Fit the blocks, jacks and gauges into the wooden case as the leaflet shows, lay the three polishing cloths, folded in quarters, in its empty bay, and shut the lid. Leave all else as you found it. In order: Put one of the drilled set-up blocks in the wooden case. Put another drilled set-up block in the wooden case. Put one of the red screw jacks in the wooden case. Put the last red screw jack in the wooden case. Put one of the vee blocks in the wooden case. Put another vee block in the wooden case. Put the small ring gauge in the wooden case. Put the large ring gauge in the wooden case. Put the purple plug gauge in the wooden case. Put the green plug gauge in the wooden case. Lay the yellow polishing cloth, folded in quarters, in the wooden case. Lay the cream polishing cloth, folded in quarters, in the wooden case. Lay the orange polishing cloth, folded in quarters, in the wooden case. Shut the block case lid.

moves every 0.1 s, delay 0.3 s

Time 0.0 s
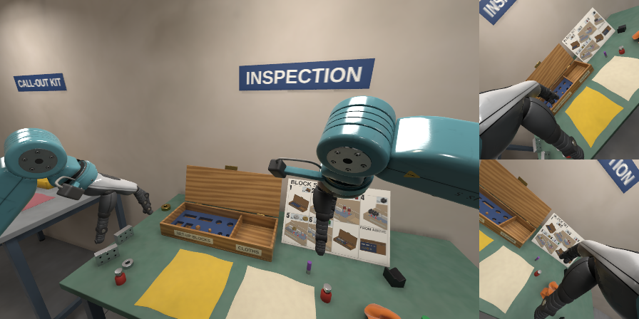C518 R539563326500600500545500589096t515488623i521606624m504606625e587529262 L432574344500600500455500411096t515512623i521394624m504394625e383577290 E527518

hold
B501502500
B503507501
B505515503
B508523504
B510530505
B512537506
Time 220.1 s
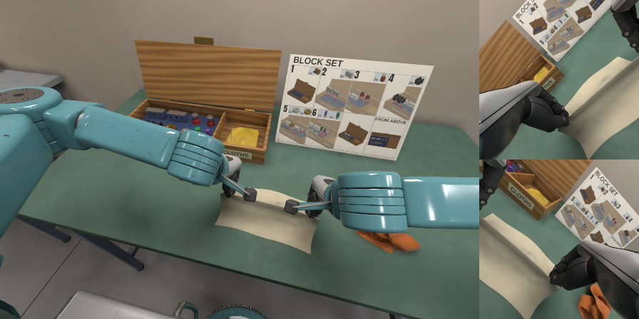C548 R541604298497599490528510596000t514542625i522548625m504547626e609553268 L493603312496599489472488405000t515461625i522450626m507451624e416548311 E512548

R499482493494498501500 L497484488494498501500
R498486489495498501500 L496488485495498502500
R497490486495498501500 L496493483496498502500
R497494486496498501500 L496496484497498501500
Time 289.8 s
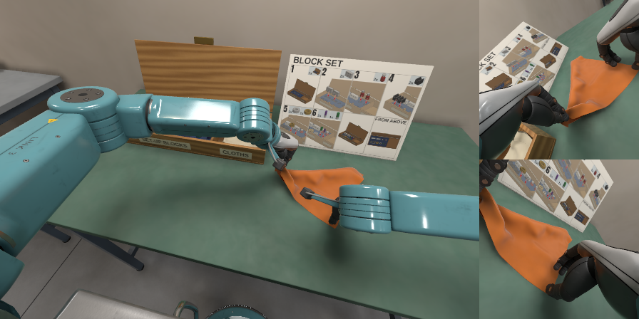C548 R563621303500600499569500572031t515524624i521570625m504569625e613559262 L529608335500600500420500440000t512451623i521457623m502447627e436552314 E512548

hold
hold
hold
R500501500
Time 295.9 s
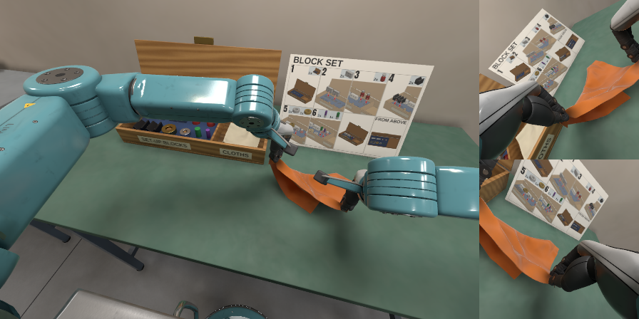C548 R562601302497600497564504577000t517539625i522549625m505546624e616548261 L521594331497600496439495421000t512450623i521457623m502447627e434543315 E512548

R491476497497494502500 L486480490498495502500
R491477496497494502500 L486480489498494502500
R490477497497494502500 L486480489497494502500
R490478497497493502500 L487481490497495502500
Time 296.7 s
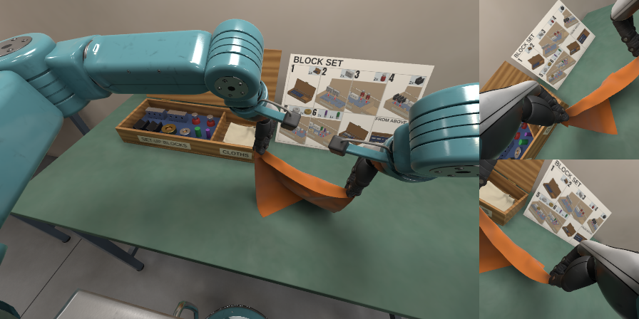C548 R554580298494599489549513586000t517539625i522549625m505546624e615534262 L509576322493599488453486413000t512450623i521457623m502447627e428533313 E512548

R488479497497493502500m500491495 L486483488497494502500
R488479497497493502500 L486483487497494502500
R488480496496492501500 L485484486497493501500
R488482496496492501500t504537480 L485484485497493501500
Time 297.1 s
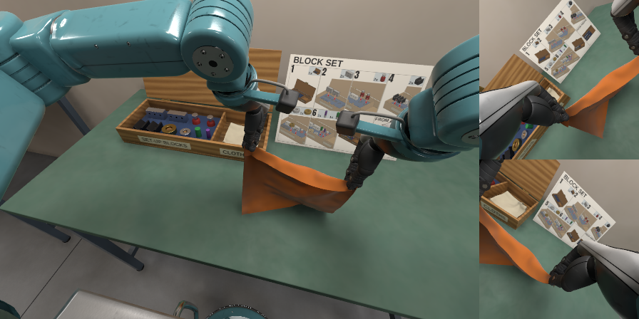C548 R550571297493598484540517590000t517539625i522550625m505546624e613526262 L503569316493598483461482410000t512450623i521457623m502447627e424527312 E512548

R488483497497492501500 L485484485497493501500
R489484497497492501500 L486486486497493502500
R491487498497494501500 L487488488497494501500
R492490498498495501500 L490490490498495501500e494487494
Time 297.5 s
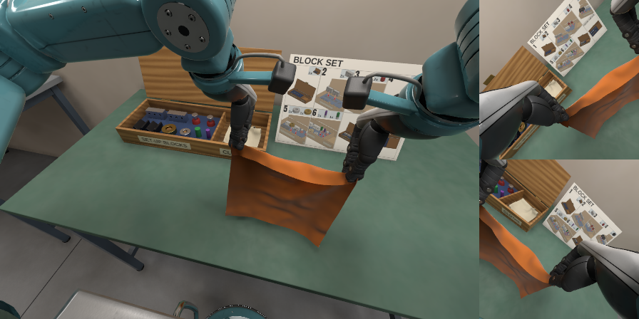C548 R544563295493597479529522593000t516539625i522550625m504545623e610522263 L497562310494598479471478407000t512449623i521457623m502447627e421523310 E512548

R495493498499496501500 L493493494499497501500t507471483e495487494
R497495499499498500500 L497496496499498500500e496490495
Le497494497
L499499500
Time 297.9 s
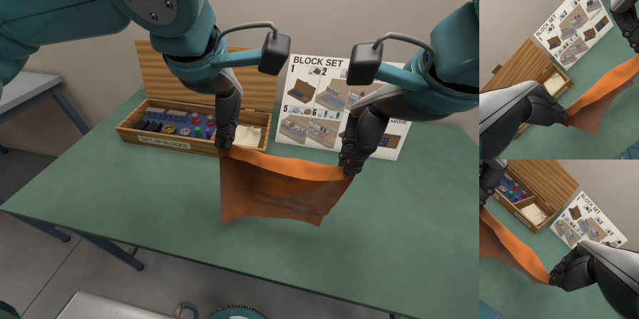C548 R541558294494597475521525594000t516539625i522550626m504545623e609520264 L492557306494597476478475406000t512449623i521457623m502447627e419518308 E512548

hold
hold
hold
hold
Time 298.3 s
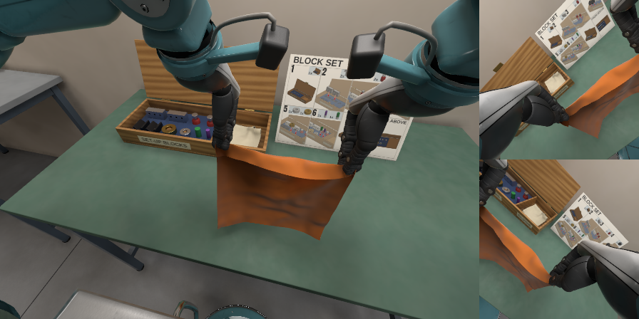C548 R541558294495597475521526594000t516539625i522550626m504545623e608519265 L492557305495597475479474406000t512449622i521457623m502447627e418517307 E512548

hold
hold
hold
hold
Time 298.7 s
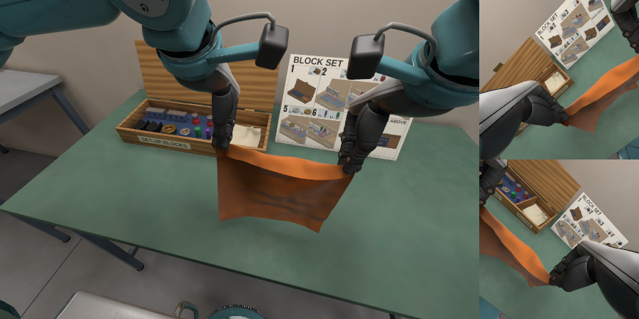C548 R541558294494597475521526594000t516539625i522550626m504545623e608519265 L492557305495597475479474406000t512449622i521457623m502447627e418517307 E512548

hold
hold
hold
hold
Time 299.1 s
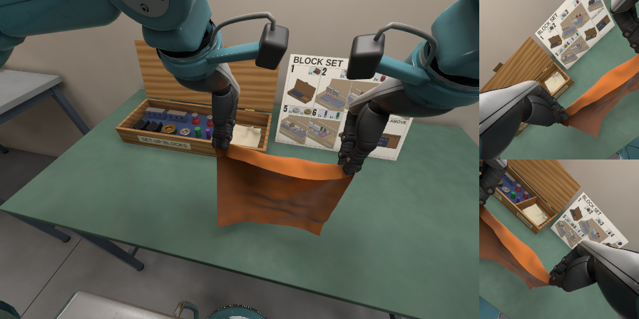C548 R541558294494597475521526594000t516539625i522550626m504545623e608519265 L492557305495597475479474406000t512449622i521457623m502447627e418517307 E512548

hold
hold
hold
hold
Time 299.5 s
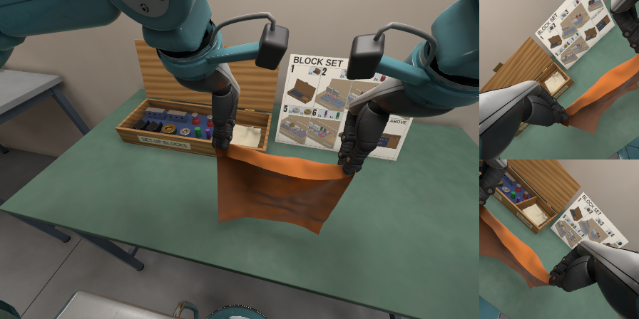C548 R541558294494597475521526594000t516539625i522550626m504545623e608519265 L492557305495597475479474406000t512449622i521457623m502447627e418517307 E512548

hold
hold
hold
hold
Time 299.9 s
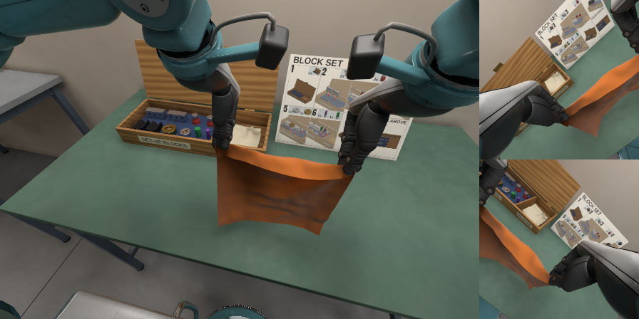C548 R541558294494597475521526594000t516539625i522550626m504545623e608519265 L492557305495597475479474406000t512449622i521457623m502447627e418517307 E512548

hold
hold
hold
hold
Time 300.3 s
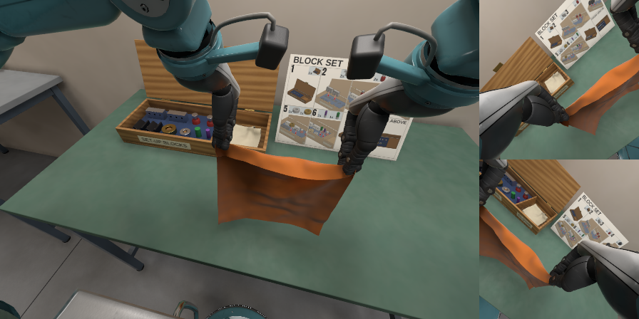C548 R541558294494597475521526594000t516539625i522550626m504545623e608519265 L492557305495597475479474406000t512449622i521457623m502447627e418517307 E512548

hold
hold
hold
hold
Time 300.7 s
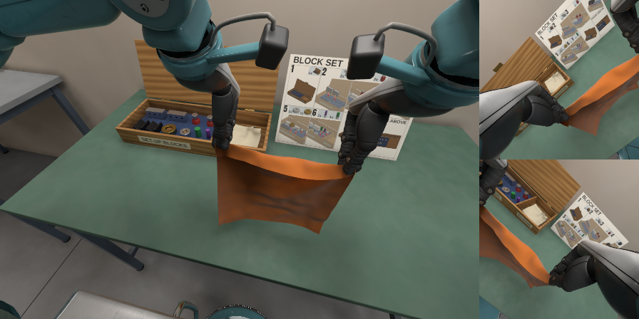C548 R541558294494597475521526594000t516539625i522550626m504545623e608519265 L492557305495597475479474406000t512449622i521457623m502447627e418517307 E512548

hold
R500502500 L500502500
R500505500 L500505500
R500509501 L500509500
R500512501 L500512501
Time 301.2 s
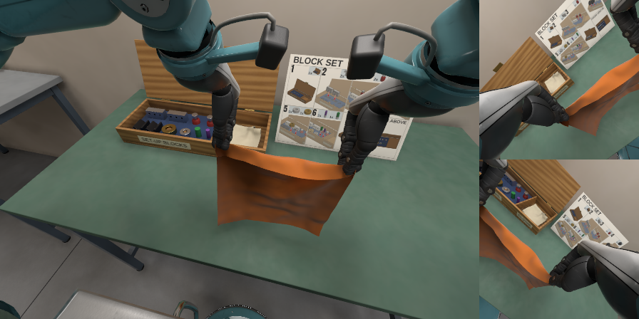C548 R541558294494597475521526594000t516539625i522550626m504545623e608519265 L492557305495597475479474406000t512449622i521457623m502447627e418517307 E512548

R500515502 L499515502
R500517504 L499517503
R501517507 L501518506500500501500
R502516509 L502517508
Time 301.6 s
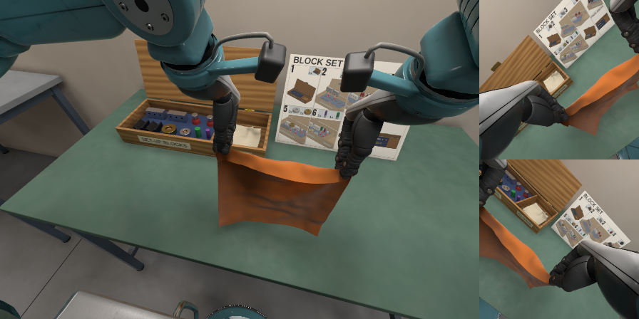C548 R541562294495597475521526594000t516539625i522550626m504545623e608522266 L492561305495597475479474406000t512449622i521457623m502447627e417519308 E512548

R502515511 L502515511
R502513512 L501514513
R502512513 L502513513
R503512514 L503512514
